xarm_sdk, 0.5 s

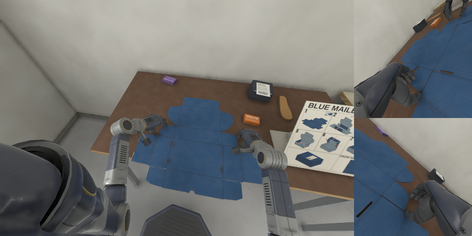R 533 -174 802, 24 5 -97, 95 19 25, 36, tips 14 21 124, 21 72 126, 4 72 125, -12 73 122, -28 75 109. L 480 230 802, 22 -11 -97, -86 45 -25, 37, tips 15 -20 124, 21 -72 125, 4 -72 126, -12 -73 122, -27 -75 109. Base. Camera 104 22 1437, 59 18 -78, 30 -96 0
right.set_servo_cartesian([533.2, -174.1, 801.7, 165.8, -0.2, 101.5])
right.set_gripper_position(316)
right.move_thumb(14.0, 21.4, 124.2)
right.move_index(21.0, 72.0, 125.5)
right.move_middle(4.0, 72.3, 125.2)
right.move_ring(-12.4, 72.8, 121.7)
right.move_little(-27.5, 74.8, 109.0)
left.set_servo_cartesian([480.4, 230.4, 801.8, -165.6, 0.2, -117.9])
left.set_gripper_position(326)
left.move_thumb(15.3, -20.4, 123.5)
left.move_index(21.0, -72.1, 125.3)
left.move_middle(4.1, -72.3, 125.6)
left.move_ring(-12.4, -73.1, 121.7)
left.move_little(-27.5, -75.0, 109.0)
base.move(0.0, 0.0, 0.0)

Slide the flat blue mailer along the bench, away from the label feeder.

right.set_servo_cartesian([524.7, -171.5, 834.2, 166.0, -0.2, 101.5])
right.set_gripper_position(324)
right.move_thumb(15.4, 20.6, 124.3)
right.move_index(21.0, 72.7, 125.0)
right.move_middle(4.1, 72.7, 125.3)
right.move_ring(-12.5, 72.5, 121.8)
right.move_little(-27.5, 74.6, 109.0)
left.set_servo_cartesian([465.7, 232.5, 834.6, -165.9, 0.0, -118.0])
left.set_gripper_position(325)
left.move_thumb(15.5, -20.6, 124.6)
left.move_index(20.9, -72.3, 125.3)
left.move_middle(4.1, -72.2, 125.6)
left.move_ring(-12.4, -73.0, 121.7)
left.move_little(-27.4, -74.9, 109.0)
base.move(-0.1, -0.1, 0.0)
